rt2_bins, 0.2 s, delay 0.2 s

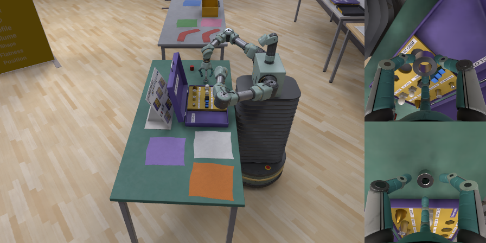R 461 -277 62, 0 0 -100, -86 50 0, 66, tips 0 -41 146, 36 20 146, -35 20 147. L 363 112 105, 0 0 -100, 26 96 0, 46, tips 0 30 147, 27 -15 146, -27 -15 146. Base. Camera 485 1786 1354, 7 -75 -66, -100 -7 -4

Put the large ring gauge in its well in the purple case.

0 128 128 128 128 128 128 137 128 128 128 128 128 128 128 128 128 126 99 125 128 128 128 199 128 128 128 128 128 128 128 128 128 128 128 128
